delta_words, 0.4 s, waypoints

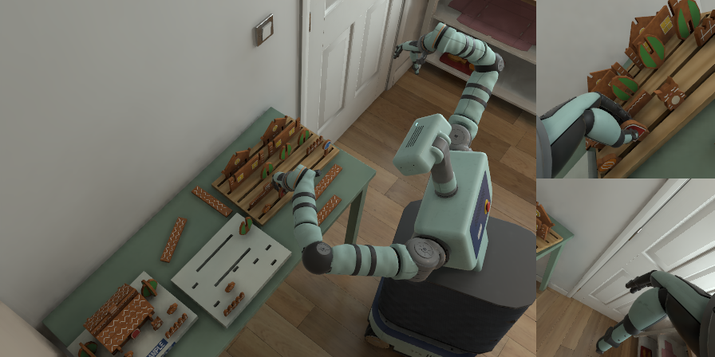R 421 1353 1360, 0 100 0, -59 0 80, 81, tips 13 -10 103, 18 89 104, 3 90 105. L -11 1586 1010, 0 100 0, 74 0 -68, 4, tips 13 -30 105, 18 -47 105, 4 -47 105. Base. Camera 1647, -3 83 55, 100 4 0

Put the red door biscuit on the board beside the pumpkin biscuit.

R right 0 L left 10 up 47 near 18 ccw 1 tipleft 1 close 4t501491497i499504498m500503499 B500500500
